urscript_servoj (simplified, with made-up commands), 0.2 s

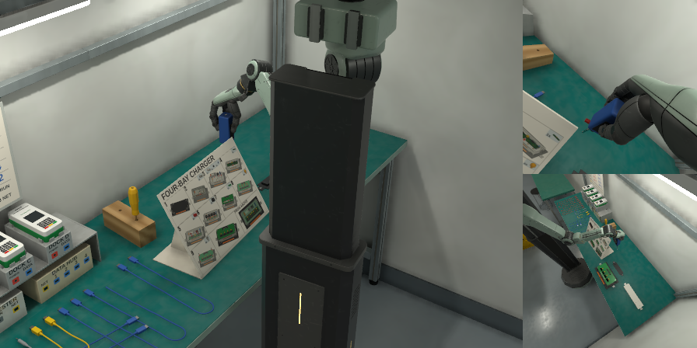R joints -52 30 82 22 -81 -36, 412 569 271, 1 0 -100, -1 100 0, 35, tips 20 28 149, 31 82 150, 8 83 150, -14 52 67. Torso joints 831. Base. Camera -1446 -547 1428, 75 39 -53, 47 -88 0
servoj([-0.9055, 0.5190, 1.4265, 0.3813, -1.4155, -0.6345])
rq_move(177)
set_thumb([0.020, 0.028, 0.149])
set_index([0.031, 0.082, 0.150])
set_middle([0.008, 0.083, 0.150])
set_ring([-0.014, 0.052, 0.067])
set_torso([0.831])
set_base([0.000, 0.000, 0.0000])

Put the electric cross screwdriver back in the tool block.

servoj([-1.0012, 0.5127, 1.4426, 0.3124, -1.3836, -0.5154])
rq_move(210)
set_thumb([0.022, 0.069, 0.134])
set_index([0.028, 0.060, 0.143])
set_middle([0.007, 0.065, 0.143])
set_base([0.000, 0.000, -0.0002])
